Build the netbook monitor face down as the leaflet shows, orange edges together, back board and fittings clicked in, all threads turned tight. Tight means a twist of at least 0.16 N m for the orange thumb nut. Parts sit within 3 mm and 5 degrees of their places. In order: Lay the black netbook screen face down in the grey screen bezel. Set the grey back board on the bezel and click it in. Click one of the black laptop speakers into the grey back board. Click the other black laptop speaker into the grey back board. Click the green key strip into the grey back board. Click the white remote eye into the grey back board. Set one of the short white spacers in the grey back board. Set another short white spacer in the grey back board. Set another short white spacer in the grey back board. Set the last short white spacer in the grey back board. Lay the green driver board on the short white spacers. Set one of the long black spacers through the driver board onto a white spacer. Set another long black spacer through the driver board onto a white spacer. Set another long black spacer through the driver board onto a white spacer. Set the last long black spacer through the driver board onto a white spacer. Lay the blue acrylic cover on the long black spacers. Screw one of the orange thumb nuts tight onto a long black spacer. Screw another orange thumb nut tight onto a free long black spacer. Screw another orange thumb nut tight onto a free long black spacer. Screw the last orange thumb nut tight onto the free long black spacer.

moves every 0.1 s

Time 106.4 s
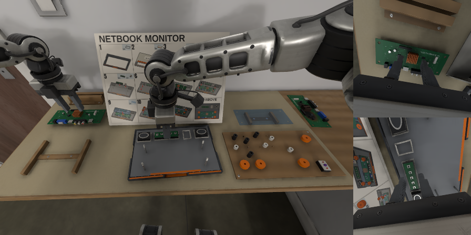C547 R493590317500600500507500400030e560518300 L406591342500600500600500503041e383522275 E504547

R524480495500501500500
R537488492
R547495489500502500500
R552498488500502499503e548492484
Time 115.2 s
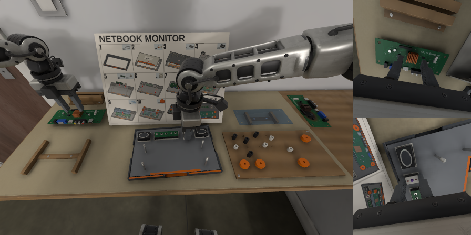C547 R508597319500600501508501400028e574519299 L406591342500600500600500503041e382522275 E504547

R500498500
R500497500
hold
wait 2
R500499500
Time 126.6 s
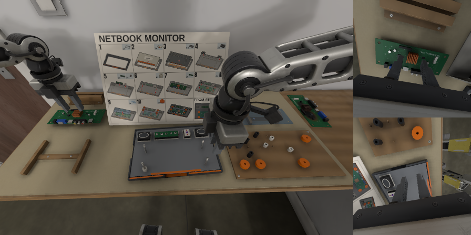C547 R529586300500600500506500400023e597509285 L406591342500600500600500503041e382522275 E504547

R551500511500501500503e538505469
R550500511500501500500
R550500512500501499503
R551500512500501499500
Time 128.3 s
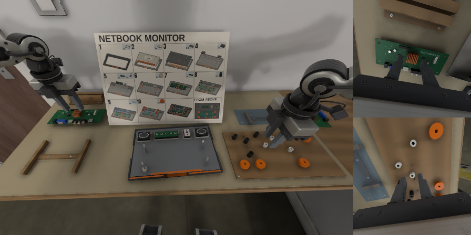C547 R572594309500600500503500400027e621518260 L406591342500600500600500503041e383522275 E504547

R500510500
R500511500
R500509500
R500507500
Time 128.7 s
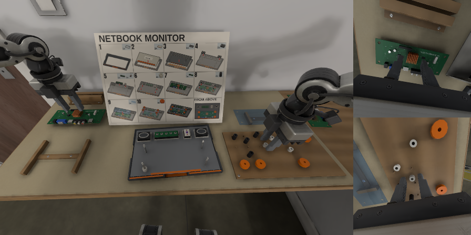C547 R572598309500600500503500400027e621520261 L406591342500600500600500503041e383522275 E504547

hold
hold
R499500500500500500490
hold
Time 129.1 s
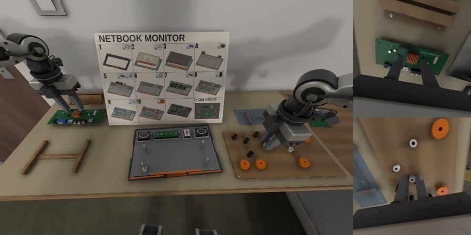C547 R572599309500600500503500400017e621520261 L406591342500600500600500503041e383522275 E504547

hold
hold
R500500500500500500492
hold
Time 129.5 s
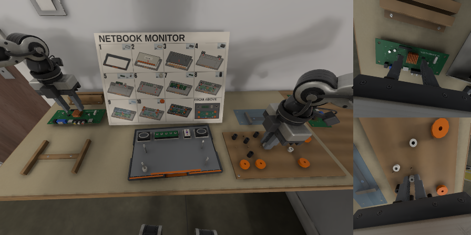C547 R571599309500600500503500400012e621520262 L406591342500600500600500503041e383522275 E504547

hold
hold
R500494500500500500496
R500488500
R499478500
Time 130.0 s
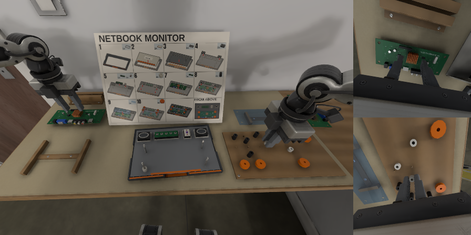C547 R571595309500600500503500400012e621520261 L406591342500600500600500503041e383522275 E504547

R496472499
R487472499
R475478498500499500500
R461486497e482484524
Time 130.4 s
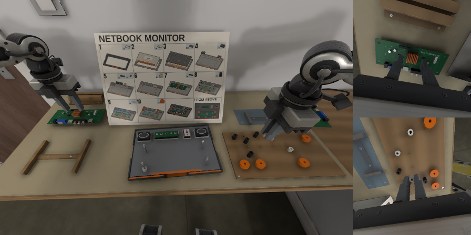C547 R564584308500600500504500400012e619515262 L406591342500600500600500503041e382522275 E504547

R451493496500499500500e475483532
R447496496e470486535
R445497496e464489536
R445497496500499500500e462490534
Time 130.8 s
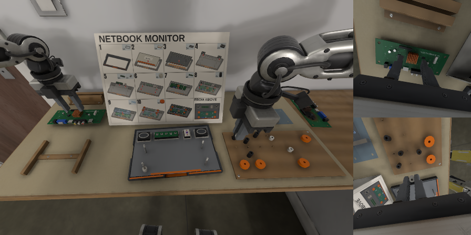C547 R540582306501600500504500400012e606509277 L406591342500600500600500503041e382522275 E504547

R445498496e459492532
R446498496500499501500e457493528
R446497496
R446497496500499501500
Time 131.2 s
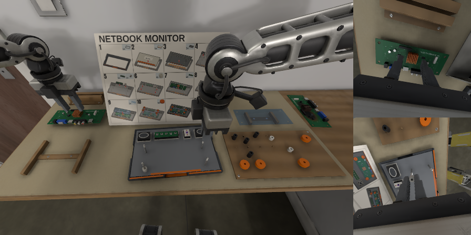C547 R517581305500600500506500400012e587506290 L406591342500600500600500503041e383522275 E504547

R445497496
R445497496500499500500
R446497496
R447498496
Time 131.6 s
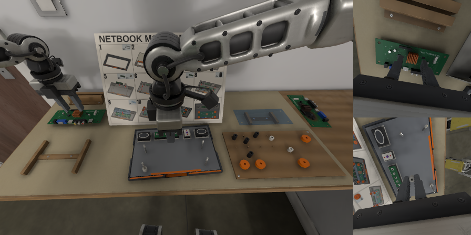C547 R493580303501600500507500400012e565506297 L406591342500600500600500503041e383522275 E504547

R450499497501499501500e453502503
R459502497e461502500
R470505498500499501500e472504499
R484506499
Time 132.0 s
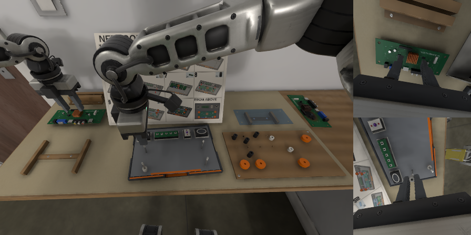C547 R477581302500600500508500400012e548507298 L406591342500600500600500503041e383522275 E504547

R494506500
hold
hold
hold
R501503500
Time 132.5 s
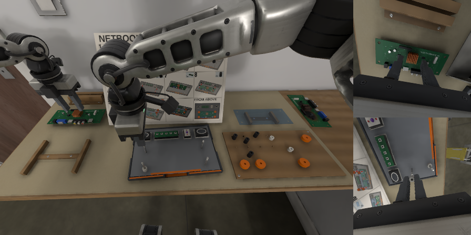C547 R476582302500600500508500400012e546508298 L406591342500600500600500503041e383522275 E504547

R501507500
R501509500
R500511500
R500514500
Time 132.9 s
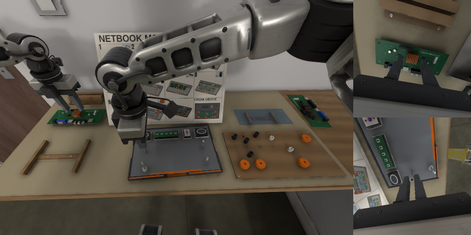C547 R477586302500600500508500400012e546510298 L406591342500600500600500503041e382522275 E504547

R500518500
R500521500
R500521500
R500515500
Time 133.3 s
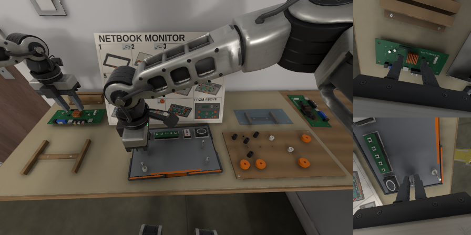C547 R477594302500600500508500400012e544515299 L406591342500600500600500503041e382522275 E504547

R500509500
R500504500
hold
R500501500
hold
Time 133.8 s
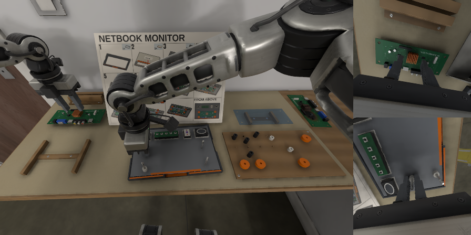C547 R477597302500600500508500400012e544516299 L406591342500600500600500503041e382522275 E504547

R500501500500500500510
hold
hold
hold
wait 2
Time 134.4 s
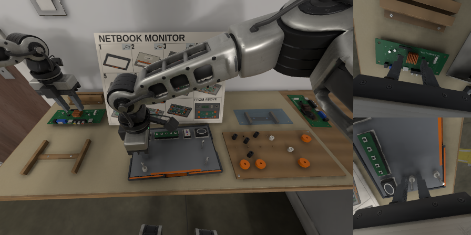C547 R477597302500600500508500400022e544516299 L406591342500600500600500503041e383522275 E504547

R500494500500500500497
R501488500500500500497
R504480501500501500500
R510476502500502500500
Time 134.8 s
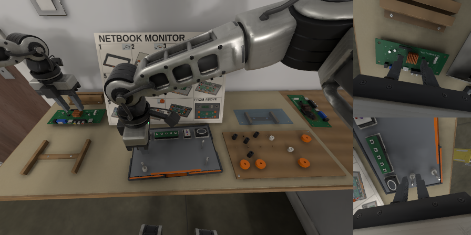C547 R478591302500600500507500400019e546513299 L406591342500600500600500503041e383522275 E504547

R523479503500504500500
R536486504500505500500
R546494506500507500500
R552499507500509500503
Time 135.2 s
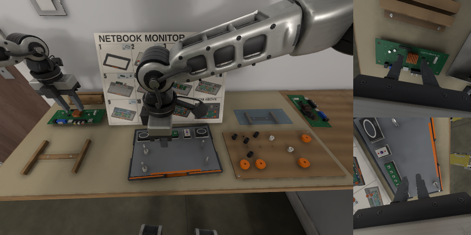C547 R494586304500600500499500400021e560508298 L406591342500600500600500503041e383522275 E504547

R554500508500509500500e548494491
R555500508500508499500e548494487
R554500507499508499500e548497484
R554500507499509500500e548500480
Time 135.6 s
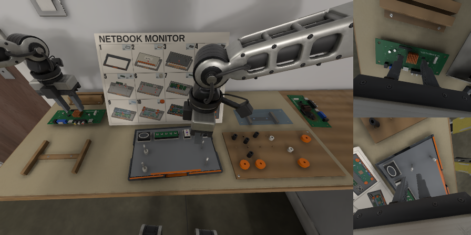C547 R518586307500600500485500401022e582507293 L406591342500600500600500503041e383522275 E504547

R554500508500509500500
R555500507500509499503
R554500507500509499500
R554500507500509499503
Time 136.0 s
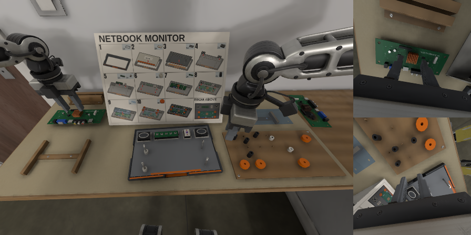C547 R542586310500600500472500404026e601508281 L406591342500600500600500503041e382522275 E504547

R554500507500508500500e533504469
R555500508500508500500e530506468
R554500508500509499500e527509469
R553501507500509499500e523510471
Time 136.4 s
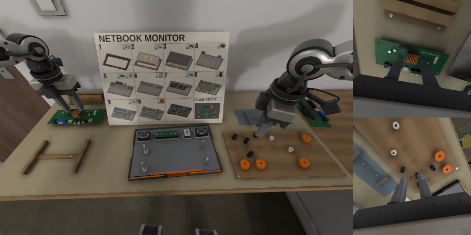C547 R565586314500600500460500408026e615511267 L406591342500600500600500503041e382522275 E504547

R547503506500507499500
R537507505500506500500
R523513503500504500500
R512516502500502499500e503513499
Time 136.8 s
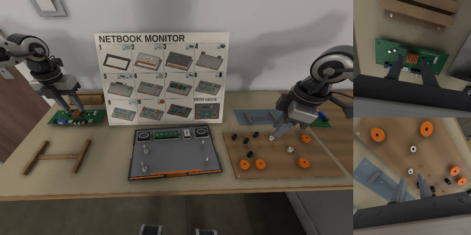C547 R579590315500600500453500412026e621516259 L406591342500600500600500503041e382522275 E504547

R504513501e501511502
R501509501
hold
R499501500
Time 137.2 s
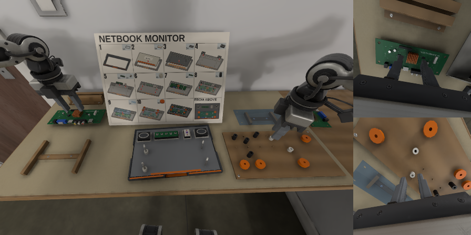C547 R580593316500600500453500412026e621519260 L406591342500600500600500503041e383522275 E504547

hold
hold
R500503500
R500507500
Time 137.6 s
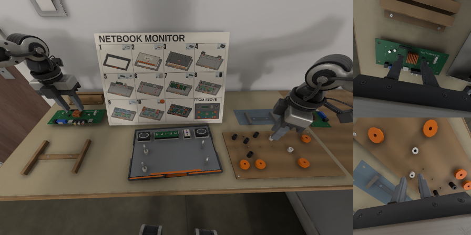C547 R580594316500600500453500412026e621519260 L406591342500600500600500503041e383522275 E504547

R500510499
R500511499
R500509500
R500506500
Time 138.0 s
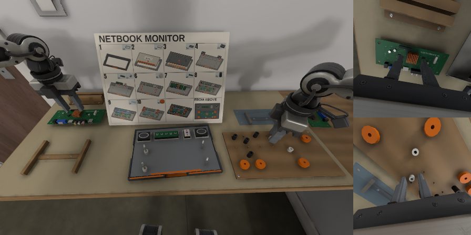C547 R580598315500600500453500412026e621520261 L406591342500600500600500503041e382522275 E504547

R500503500
hold
hold
R500500500500500500491
hold
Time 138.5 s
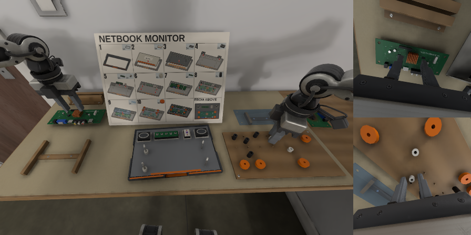C547 R580599315500600500453500412024e621521261 L406591342500600500600500503041e383522275 E504547

hold
hold
R500500500500500500492
hold
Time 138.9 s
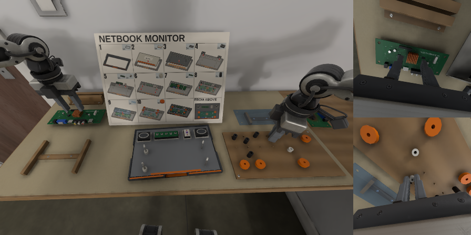C547 R580599315500600500453500412012e621521261 L406591342500600500600500503041e383522275 E504547

R500500500500500500497
hold
R500500500500500500496
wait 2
R500497500
R499492500
R495486500500498500500
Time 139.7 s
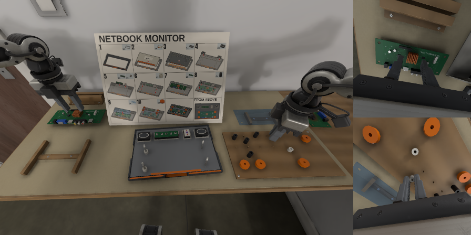C547 R579596315500600500453500412012e621520261 L406591342500600500600500503041e382522275 E504547

R488483498500497500500
R475483496500494500500
R464485494500490500500
R456487493499487500500e484487522
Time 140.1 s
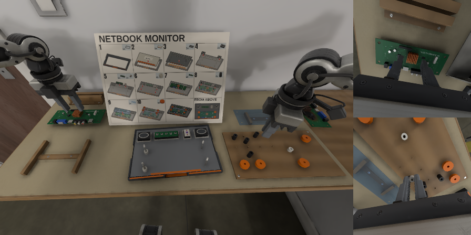C547 R567589313500600500464500407012e619517264 L406591342500600500600500503041e383522275 E504547

R452488492499487500500e480485525
R450489491500486500500e476487527
R449490491500486501500e474489527
R449489491500486501500e470489527
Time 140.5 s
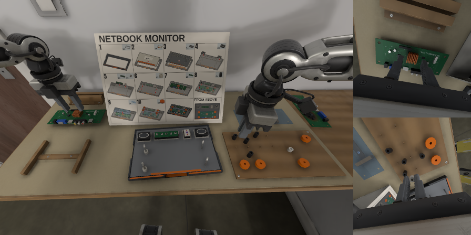C547 R545585310500600500484500401012e608511276 L406591342500600500600500503041e382522275 E504547

R449489492500487501500e467490527
R451490492500487500500e465491525
R454492492500487500500e466492522
R463497494500490501500e471496517
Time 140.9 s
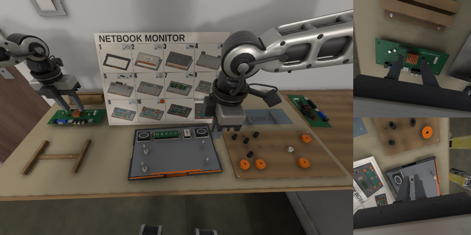C547 R525581306501600500503500400012e593507287 L406591342500600500600500503041e383522275 E504547

R473502496500493501500
R486505498500496501500
R495505499
hold
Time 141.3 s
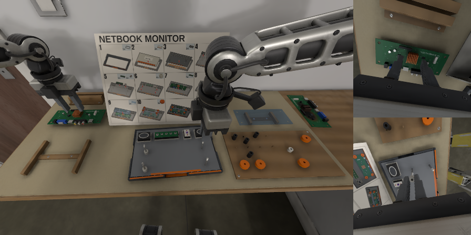C547 R519583305500600500508500400012e587508290 L406591342500600500600500503041e383522275 E504547

R500501500
hold
hold
R501503500
R501506500
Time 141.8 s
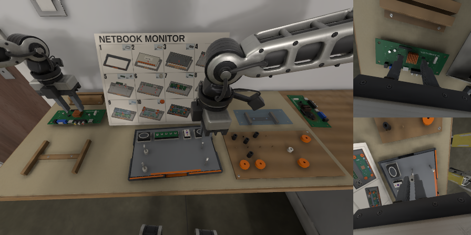C547 R520583305500600500508500400012e587508291 L406591342500600500600500503041e383522275 E504547

R500509500
R500511500
R501514500
R501518500
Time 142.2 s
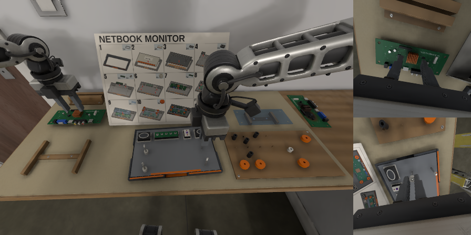C547 R520589305500600500508500400012e587510291 L406591342500600500600500503041e383522275 E504547

R500521500
R500521500
R500515500
R500509500
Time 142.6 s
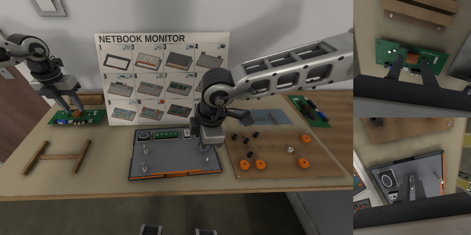C547 R520596305500600500508500400012e586515293 L406591342500600500600500503041e383522275 E504547

hold
R500501500
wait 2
R500500500500500500510
hold
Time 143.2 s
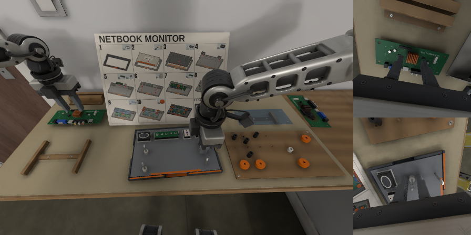C547 R520597305500600500508500400022e586515293 L406591342500600500600500503041e383522275 E504547

hold
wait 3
R502498500500500500497
R506496500500502500497
R516493500500506500500
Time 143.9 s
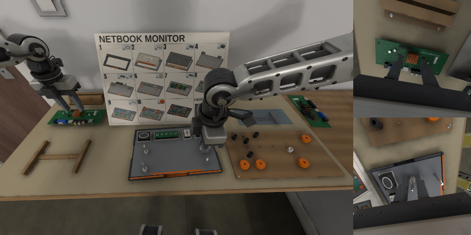C547 R522596305500600500506500400019e587515293 L406591342500600500600500503041e383522275 E504547

R528492500500510500500
R540494500500514500500e532494478
R548496500500516500504
R552496499500517500500
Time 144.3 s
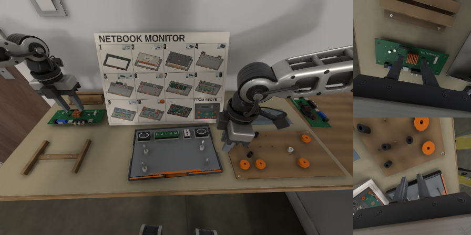C547 R540593305499600500485500401023e601513283 L406591342500600500600500503041e383522275 E504547

R553496499499518499500
R552496499499518499500
R552497499500518499503e531504460
R553497500500518500500
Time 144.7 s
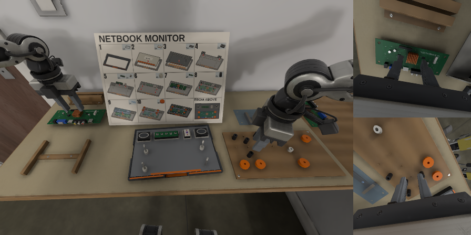C547 R562591305500600500458500409026e617515266 L406591342500600500600500503041e383522275 E504547

R552497500500518500500
R551497500500518499500
R548498500500516499500
R539502500500513500500
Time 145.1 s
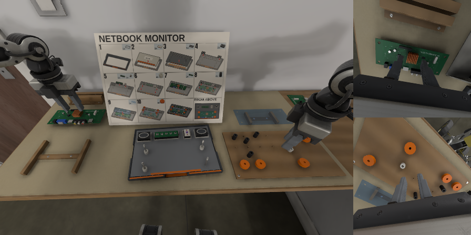C547 R584590305499600500437500422026e626520249 L406591342500600500600500503041e382522275 E504547

R528505500500510499500
R515507500500505499500
R505506500
hold
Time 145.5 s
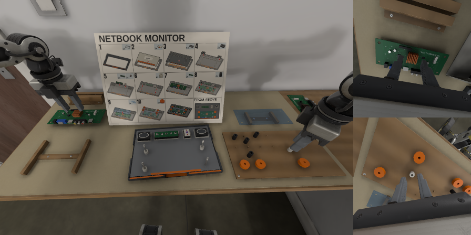C547 R590593305500600500432500427026e627523245 L406591342500600500600500503041e382522275 E504547

R500501500
hold
hold
R500503500500501500500
R500507500
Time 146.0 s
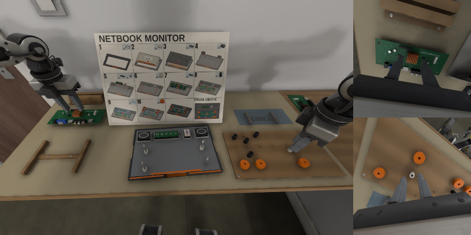C547 R590594305500600500431500427026e627523245 L406591342500600500600500503041e383522275 E504547

R500510500
R500510500
R499509500
R500507500
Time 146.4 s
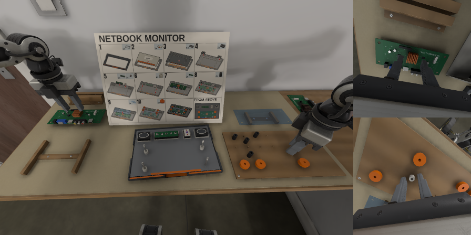C547 R589598305500600500431500427026e627524246 L406591342500600500600500503041e383522275 E504547

hold
R500501500
R500500500500500500492
hold
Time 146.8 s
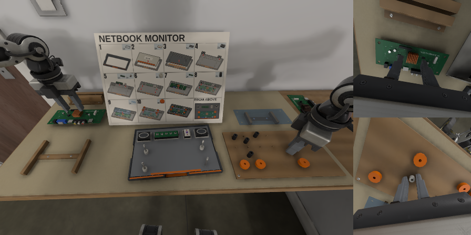C547 R590599305500600500431500427018e627524246 L406591342500600500600500503041e383522275 E504547

hold
hold
R500500500500500500491
hold
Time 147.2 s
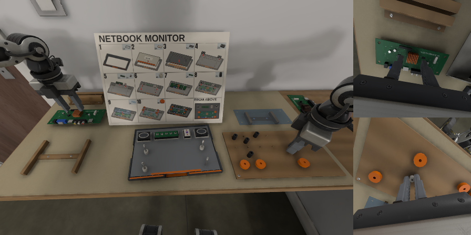C547 R590598305500600500431500427011e627524246 L406591342500600500600500503041e383522275 E504547

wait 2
R500497500500500500497
R499493500500499500500
R495487499500498500500
R489483498500496500500
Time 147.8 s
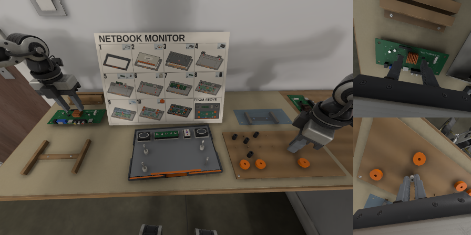C547 R589595304500600500432500426011e627523246 L406591342500600500600500503041e382522275 E504547

R477484496500492500500
R466486494500488500500
R457488492500485500500
R452490491500484500500
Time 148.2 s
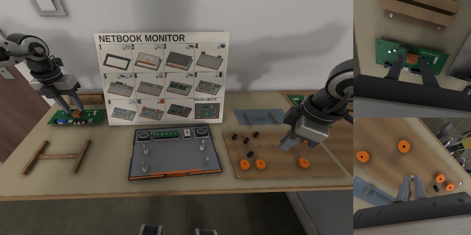C547 R575589302500600500445501416011e625520252 L406591342500600500600500503041e382522275 E504547

R450491491500483500500
R450491491499483500500
R451491490499483501500e476484535
R451491491500483501500e471482535
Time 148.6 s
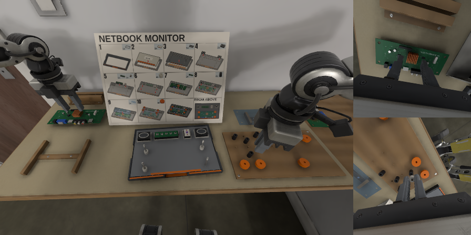C547 R554585298500600500469500405011e616514267 L406591342500600500600500503041e383522275 E504547

R451490491500483500500
R451491491500483500500
R452492491500483501500
R455494491500484501500
